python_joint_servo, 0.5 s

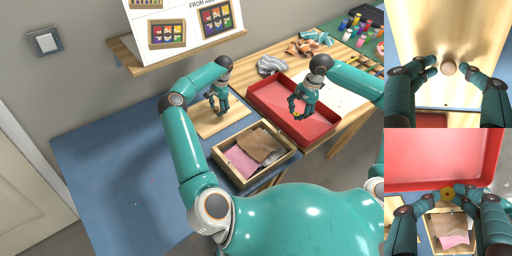R joints 122 68 -65 102 104 -103 -145, 507 -171 119, -1 0 -100, -87 -49 1, 17, tips 0 -20 146, 12 16 146, -12 12 147. L joints 129 49 -91 69 -74 86 77, 629 123 32, -1 0 -100, 86 51 -1, 37, tips 0 28 146, 12 -27 147, -12 -26 147. Torso joints 313. Base. Camera -139 320 862, 62 -8 -78, -8 -100 3
right.servo_j([2.133, 1.189, -1.130, 1.784, 1.821, -1.794, -2.534])
right.gripper.move(0.017)
right.move_thumb(0.000, -0.020, 0.146)
right.move_index(0.012, 0.016, 0.146)
right.move_middle(-0.012, 0.012, 0.147)
left.servo_j([2.256, 0.858, -1.589, 1.205, -1.291, 1.495, 1.348])
left.gripper.move(0.037)
left.move_thumb(0.000, 0.028, 0.146)
left.move_index(0.012, -0.027, 0.147)
left.move_middle(-0.012, -0.026, 0.147)
torso.move(0.313)
base.move(0.000, 0.000, 0.000)

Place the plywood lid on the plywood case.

right.gripper.move(0.002)
right.move_thumb(0.000, -0.012, 0.143)
right.move_index(0.012, 0.011, 0.144)
right.move_middle(-0.012, 0.006, 0.145)
left.gripper.move(0.018)
left.move_thumb(0.000, 0.020, 0.145)
left.move_index(0.012, -0.018, 0.147)
left.move_middle(-0.012, -0.014, 0.147)
